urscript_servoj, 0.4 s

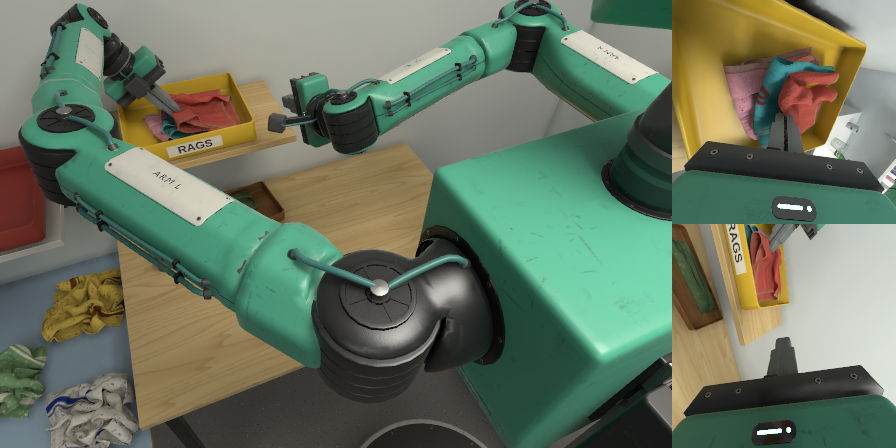R joints 92 1 -96 106 19 -92 7, 599 160 464, 93 17 -33, 32 5 94, 0. L joints 94 37 -99 42 128 -86 3, 777 365 392, 0 -51 -86, 1 -86 51, 2. Torso joints 904. Base. Camera -93 360 921, 62 -26 -74, -39 -92 1
servoj([1.5980, 0.0222, -1.6697, 1.8437, 0.3361, -1.6053, 0.1251]) # right
rq_move(255) # right
servoj([1.6471, 0.6543, -1.7359, 0.7390, 2.2346, -1.4935, 0.0521]) # left
rq_move(250) # left
set_torso([0.904])
set_base([0.000, 0.000, 0.0000])

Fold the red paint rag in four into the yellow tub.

servoj([1.6169, 0.6499, -1.7149, 0.6949, 2.2554, -1.5050, 0.0139]) # left
rq_move(255) # left
set_base([0.000, 0.000, -0.0003])
